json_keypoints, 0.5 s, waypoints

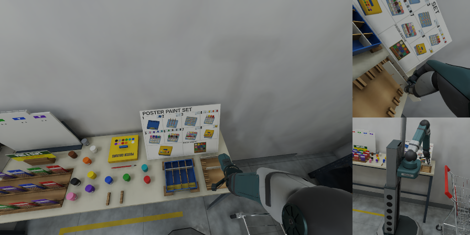R 224 490 83, 26 9 -96, 2 100 9, 0, tips 15 42 124, 21 53 125, 5 54 125. Base. Head 83 52. Camera -48 248 825, 7 62 -78, 99 -12 0
{"arm": {"points": [192.1, 479.6, 198.7, 223.7, 479.8, 82.4, 224.0, 499.8, 84.3], "thumb": [15.3, 41.7, 124.3], "index": [21.2, 53.3, 125.3], "middle": [4.5, 54.1, 125.3]}, "base": [0.0, 0.0, 0.000], "head": [1.448, 0.899]}

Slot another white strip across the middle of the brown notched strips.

{"arm": {"points": [190.7, 479.8, 199.0, 222.4, 480.0, 82.9, 222.7, 500.0, 84.7], "thumb": [17.3, 60.3, 115.7], "index": [19.9, 40.2, 119.7], "middle": [4.8, 47.2, 122.1]}, "base": [-97.3, 0.0, -0.001]}
